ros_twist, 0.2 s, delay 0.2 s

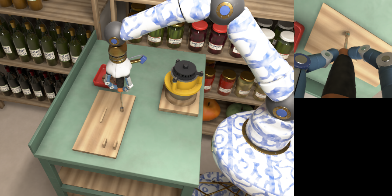R 596 -101 161, 1 -10 -99, 1 99 -10, 19, tips 0 -16 146, 17 7 145, -17 7 145. Base. Camera 386 595 879, 10 -67 -73, -98 -18 3

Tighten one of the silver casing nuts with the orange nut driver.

twist: {linear: {x: 0.000, y: -0.002, z: 0.004}, angular: {x: 0.47, y: -0.01, z: 0.02}}
gripper: {position: 0.004}
thumb: {thumb_x: 0.000, thumb_y: 0.000, thumb_z: 0.000}
index: {index_x: 0.000, index_y: 0.000, index_z: 0.000}
middle: {middle_x: 0.000, middle_y: 0.000, middle_z: 0.000}
cmd_vel: {linear: {x: 0.000, y: 0.000}, angular: {z: 0.00}}
